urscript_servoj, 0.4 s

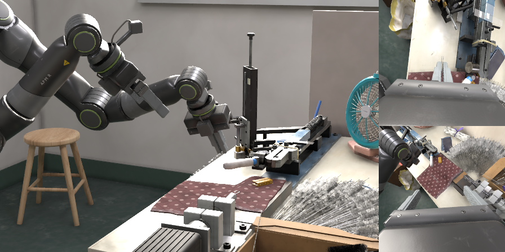R joints 54 -22 85 12 -99 160, 614 130 273, 37 57 -73, 80 -60 -6, 110. L joints 38 25 73 -2 -98 -89, 644 453 93, 20 43 -88, 97 4 24, 4. Torso joints 669. Camera 1244 -1006 549, -42 88 -24, 90 43 -1
servoj([0.9399, -0.3861, 1.4897, 0.2176, -1.7284, 2.7999]) # right
rq_move(0) # right
servoj([0.6690, 0.4429, 1.2676, -0.0333, -1.7119, -1.5587]) # left
rq_move(247) # left
set_torso([0.669])

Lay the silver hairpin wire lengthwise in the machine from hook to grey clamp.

servoj([0.9404, -0.3838, 1.4871, 0.2195, -1.7263, 2.8000]) # right
servoj([0.7231, 0.4166, 1.2701, -0.0644, -1.5925, -1.5088]) # left
rq_move(255) # left
